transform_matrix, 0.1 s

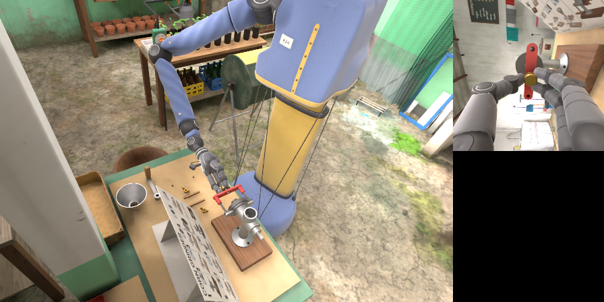R 678 81 1044, 33 94 -1, 0 -1 -100, 13, tips 0 -17 176, 15 19 178, -15 16 178. Base. Camera 1257 466 1964, -57 -39 -72, -64 76 9
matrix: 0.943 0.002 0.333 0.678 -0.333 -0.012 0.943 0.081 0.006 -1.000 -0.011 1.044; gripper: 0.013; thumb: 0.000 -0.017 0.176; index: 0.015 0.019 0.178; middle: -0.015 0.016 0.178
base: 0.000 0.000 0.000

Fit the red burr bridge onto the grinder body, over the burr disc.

matrix: 0.943 0.003 0.333 0.684 -0.333 -0.010 0.943 0.103 0.006 -1.000 -0.009 1.046; gripper: 0.000; thumb: 0.000 0.003 0.167; index: 0.015 0.001 0.171; middle: -0.015 0.001 0.172
